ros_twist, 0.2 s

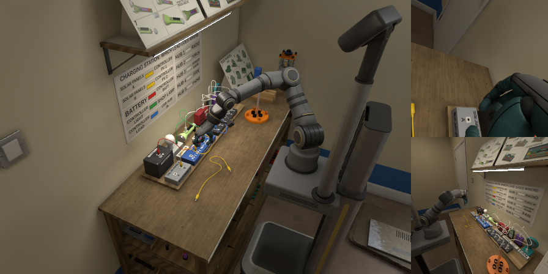R 453 219 231, -4 3 -100, 67 75 0, 13, tips 14 21 90, 14 58 91, 5 37 63. Base. Camera 10 1081 1002, 36 -72 -60, -89 -45 0

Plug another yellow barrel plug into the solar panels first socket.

twist: {linear: {x: -0.007, y: 0.011, z: -0.021}, angular: {x: 0.23, y: 0.21, z: -0.22}}
gripper: {position: 0.013}
thumb: {thumb_x: 0.000, thumb_y: 0.000, thumb_z: 0.000}
index: {index_x: 0.000, index_y: 0.000, index_z: 0.000}
middle: {middle_x: 0.000, middle_y: 0.000, middle_z: 0.000}
cmd_vel: {linear: {x: 0.000, y: 0.000}, angular: {z: 0.00}}
